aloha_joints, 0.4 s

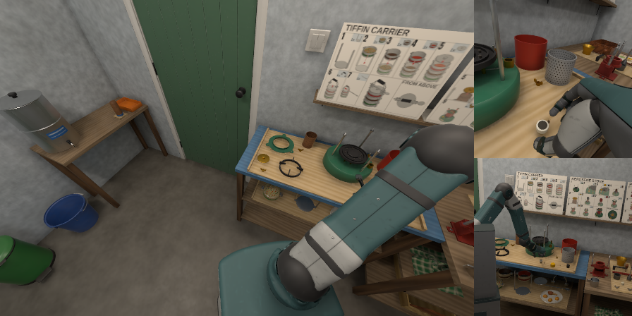R joints 65 33 128 -28 45, 315 -466 76, 51 -9 -86, -16 -99 0, 25, tips 15 19 124, 15 75 125, 6 43 74. Torso joints 624. Base. Camera 17 160 773, 65 -10 -75, -15 -99 0
[1.135, 0.582, 2.229, -0.489, 0.778, 0.26, 0.015, 0.019, 0.124, 0.015, 0.075, 0.125, 0.006, 0.043, 0.074, 0.624, 0.000, 0.000, 0.000]

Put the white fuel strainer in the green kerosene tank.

[1.160, 0.640, 2.196, -0.533, 0.830, 0.27, 0.015, 0.019, 0.124, 0.015, 0.075, 0.125, 0.006, 0.043, 0.074, 0.624, 0.000, 0.000, 0.000]
